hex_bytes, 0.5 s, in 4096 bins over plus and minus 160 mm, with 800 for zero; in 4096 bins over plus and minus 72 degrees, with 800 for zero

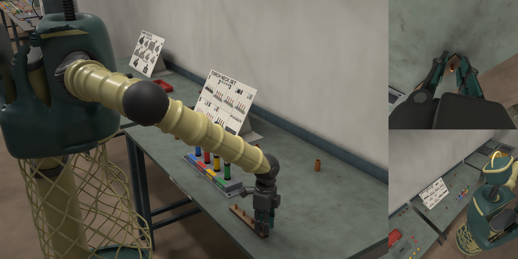R 190 917 1148, 0 100 0, -51 0 -86, 29. Base. Camera 957, -2 43 90, 100 5 0

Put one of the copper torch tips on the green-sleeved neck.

8067FE84E800800800CB3800800800
